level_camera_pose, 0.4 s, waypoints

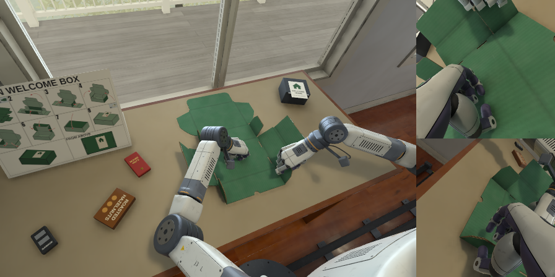R 352 725 401, 0 100 1, -94 0 -35, 14, tips 18 26 107, 18 68 108, 6 44 74, -10 40 66, -22 39 60. L 175 780 466, 1 100 2, -94 1 -35, 7, tips 17 -31 103, 18 -64 104, 6 -43 72, -9 -41 64, -21 -40 58. Base. Camera 775, 7 80 59, 100 -9 0
R588681350500600501406500465014t500500500i500500500m500500500r500500500l500500500 L544695366501600502406501465007t500500500i500500500m500500500r500500500l500500500 B500500500

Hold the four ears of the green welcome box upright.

R588681351500600500406500465007t500505500i500493500r500500499 L543699366500600500406500465013t500504503i499498504r500500499l499500499
